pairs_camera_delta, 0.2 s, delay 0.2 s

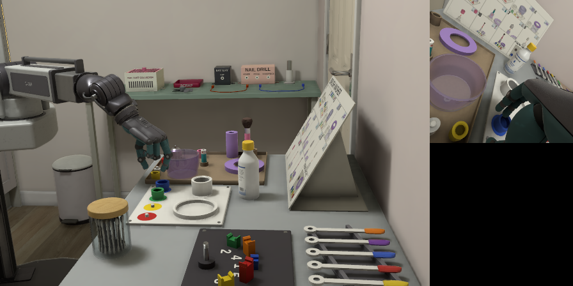R -158 58 1275, 5 96 27, 92 5 -38, 42, tips 15 19 122, 24 76 123, 6 76 123, -9 31 79, -18 32 70. Base. Camera 466, -4 -96 -28

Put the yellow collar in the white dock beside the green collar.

position x=-6 y=-7 z=+37 rotation rx=+1.2 ry=+14.9 rz=+4.9 grip=+1 thumb thumb_x=+0 thumb_y=-1 thumb_z=+0 index index_x=+0 index_y=+0 index_z=-1 middle middle_x=+0 middle_y=+0 middle_z=+0 ring ring_x=+0 ring_y=+0 ring_z=+0 little little_x=+0 little_y=+0 little_z=+0 | base forward=+0 left=+0 turn_left=+0.0
